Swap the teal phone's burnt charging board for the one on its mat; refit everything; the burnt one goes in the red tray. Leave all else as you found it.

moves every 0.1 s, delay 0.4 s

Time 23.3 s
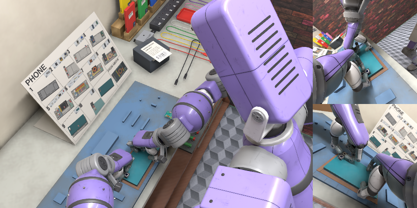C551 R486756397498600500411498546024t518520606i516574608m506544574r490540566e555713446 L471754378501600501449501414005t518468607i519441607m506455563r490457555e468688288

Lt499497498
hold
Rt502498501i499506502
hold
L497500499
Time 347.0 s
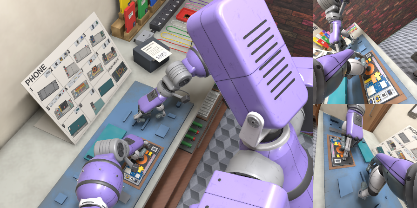C551 R492748429499600500405499470024t516519606i516574608m506544574r490540566e580679468 L480754392500600500454500411000t533422594i530389621m505460564r490462559e464690300

L501507499i498502501
L501504499
L500500500
L500497500i499503501
L500495500i499502501
L499493499
L497490494i501499500
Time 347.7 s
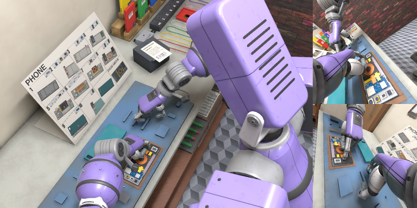C551 R492748429499600500405499470024t516519606i516574608m506544574r490540566e580679468 L480753392500600500454500411000t533422594i528389620m505460564r490462559e464690300

L494487487
L489487480
L487489475
L490494480e501491482
L494498489
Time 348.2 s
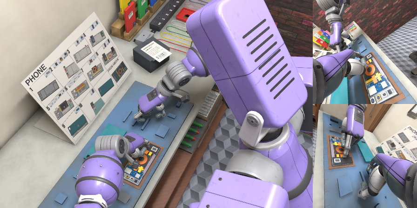C551 R492748430499600500405499470024t516519606i516574608m506544574r490540566e580679468 L480750391498600497454497411000t533422594i528391622m505460564r490462559e463688299

L497500496
hold
hold
hold
Lt500506508i498500500m500500501
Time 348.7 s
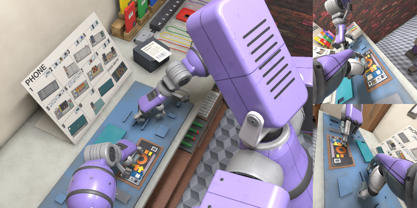C551 R492748429499600500405499470024t516519606i516574608m506544574r490540566e580679468 L475745381498600497454497411000t533422594i528391621m505460564r490462559e464684290

Lt497527524i494501502m500499504r500500501
Lt490564532i490503502m501499506r500499503
Lt486576523i489504502m501498508r500499504
Lt485566506m501498507r500499504
Lm500498505r500498504
Lr500498503
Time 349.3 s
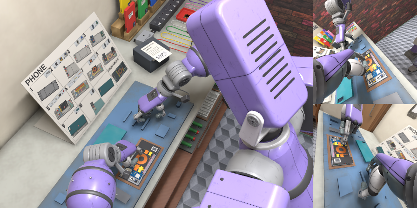C551 R492748429499600500405499470024t516519606i516574608m506544574r490540566e580679468 L475745381498600497454496411000t533429603i526390622m505459565r490462559e464684289

hold
R500500499500501499500t500499500i500501500 L499501497t499494501i499503501
R500500494500505499500 L496504486501501500500t499488501i499508501
R499500488500509500500 L492508473501502499500t500485500i500511502
R498501483500514500500 L489511461502503499500t500488496i500512501
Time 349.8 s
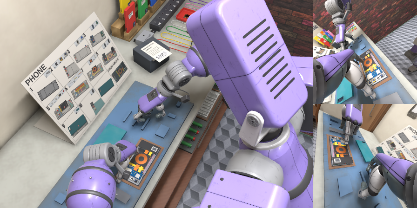C551 R492748429499600500405499470024t516519606i516574608m506544574r490540566e580679468 L475745381498600497454496411070t516511624i516394624m506457574r490460565e464684290

R498501480500517500500 L487513455502503499500t500489490i500512493
R498500478500518500500 L490511465501502499500t501488484i500511490
R498499478500518500500 L494506482t501491486i501510484
R498500478500519501500 L497502493500501500500t500493491i501510487
R498500479500519501500 Li501504493
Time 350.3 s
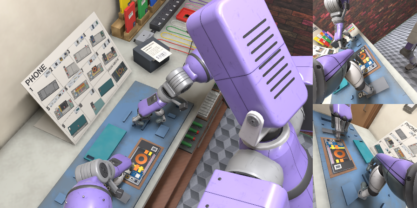C551 R492748424500600500401500486026t516519606i516575608m506544574r490540566e578682467 L471749367499600499451499413048t515495622i515407626m506457574r490460566e467684279

R498500478500519500500e473517487 Lt500497499i500504497
R498501478501518499500e471517486 Lt500497499i500500499
R499502480501516500500e473517484 Lt501495499i501503499m500500498r500500499
R499502484500513500500 Lt501500500i500501500m500499500r500500501
R499502489500509500500 Lt500499500i500503500m500500499r500500499
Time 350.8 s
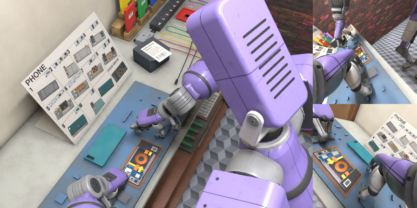C551 R490748412499600499402499521026t516519606i516575608m506544574r490540566e569692463 L468752360500600500449500414027t516482607i516423608m506457574r490460566e470684271

R499501493500505500500 Lt500502500i500501500m500500501r500500501
R500500497500502499500 Lt499499500i500502500r500500499
R500500499 Lt500501500i500499500r500500501
R500500500500500500500
hold
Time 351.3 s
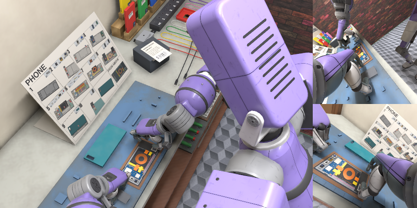C551 R490749403499600500411500545026t516519606i516575608m506544574r490540566e556700455 L468752360500600500449500414023t516480606i516426607m506456573r490460566e470684272

hold
L499505502500504499500
L498510504500507499500
L498511503500505500500
L499509501
L500507500
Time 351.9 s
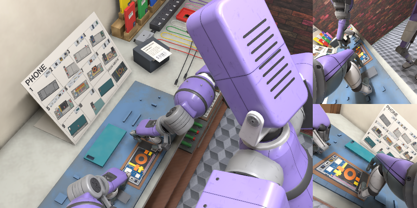C551 R490749403500600500411500546026t516519606i516575608m506544574r490540566e555700454 L468752360500600500448500414024t516480606i516425607m506456574r490460566e470684272

L501506500
L500504500
L500502500
L500501500
hold
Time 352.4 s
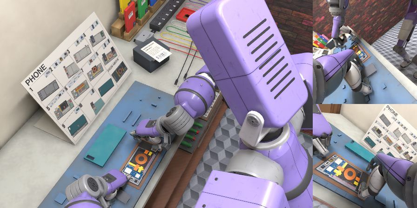C551 R490749403500600500411500546026t516519606i516575608m506544574r490540566e555700454 L468757361500600500443500418024t516480606i516425607m506456574r490460566e470687275

hold
Lt500498500i500502500
L500500501t500496500i500505500
hold
Li501505500
Lt501497500i501505500
hold
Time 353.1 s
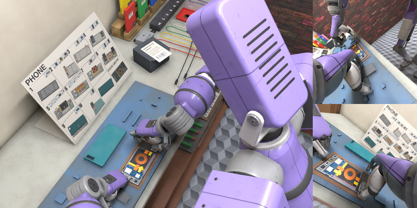C551 R490749403500600500411500546026t516519606i516575608m506544574r490540566e555700454 L468758361500600500443500418024t516480606i516426607m506456574r490460566e470688275

Li500504500
Lt500501500i500501500r500500499
Lt500498499i500503499m500500497r500500497
hold
Lt500496499i501504499m500500497r500500497
